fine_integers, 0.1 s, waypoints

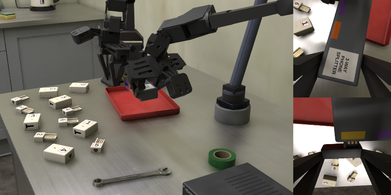R 295 -173 979, 11 -5 -99, 15 99 -3, 53. L 263 -47 972, -4 -52 -85, -100 -1 5, 51. Camera 765 736 1312, -51 -79 -36, -84 54 -1
29510,-17289,97917,2264,30183,-558,5284,26309,-4745,97188,19136,-18757,4840,5062

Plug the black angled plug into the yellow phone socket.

29505,-17295,97917,2210,30166,-495,4801,26307,-4750,97188,19113,-18793,4890,4570
